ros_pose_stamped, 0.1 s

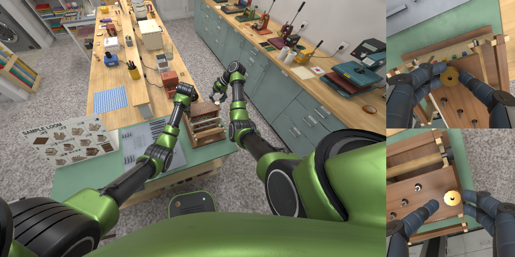R 688 -282 249, 1 -1 -100, -5 -100 1, 33, tips 0 -25 145, 12 25 147, -12 25 147. L 659 -75 224, -3 2 -100, 96 -27 -3, 17, tips 0 18 145, 12 -14 146, -12 -17 147. Base. Camera 103 -14 899, 51 -9 -85, -17 -99 0
right_pose: {position: {x: 0.6882, y: -0.2816, z: 0.2485}, orientation: {x: 1.000, y: -0.027, z: 0.008, w: 0.006}}
right_gripper: {position: 0.0327}
right_thumb: {thumb_x: 0.0000, thumb_y: -0.0252, thumb_z: 0.1453}
right_index: {index_x: 0.0115, index_y: 0.0245, index_z: 0.1467}
right_middle: {middle_x: -0.0115, middle_y: 0.0247, middle_z: 0.1467}
left_pose: {position: {x: 0.6585, y: -0.0746, z: 0.2241}, orientation: {x: -0.797, y: -0.604, z: 0.006, w: 0.014}}
left_gripper: {position: 0.0166}
left_thumb: {thumb_x: 0.0000, thumb_y: 0.0182, thumb_z: 0.1451}
left_index: {index_x: 0.0115, index_y: -0.0138, index_z: 0.1461}
left_middle: {middle_x: -0.0115, middle_y: -0.0173, middle_z: 0.1466}
base: {forward: 0.0000, left: 0.0000, turn_left: 0.000}

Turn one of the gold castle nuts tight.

right_pose: {position: {x: 0.6868, y: -0.2817, z: 0.2465}, orientation: {x: 0.999, y: -0.033, z: -0.001, w: 0.001}}
right_thumb: {thumb_x: 0.0000, thumb_y: -0.0247, thumb_z: 0.1453}
right_middle: {middle_x: -0.0115, middle_y: 0.0246, middle_z: 0.1468}
left_pose: {position: {x: 0.6590, y: -0.0744, z: 0.2233}, orientation: {x: -0.797, y: -0.604, z: 0.006, w: 0.015}}
left_gripper: {position: 0.0021}
left_thumb: {thumb_x: 0.0000, thumb_y: 0.0029, thumb_z: 0.1397}
left_index: {index_x: 0.0115, index_y: -0.0015, index_z: 0.1411}
left_middle: {middle_x: -0.0115, middle_y: -0.0016, middle_z: 0.1407}
base: {forward: 0.0001, left: -0.0001, turn_left: 0.000}
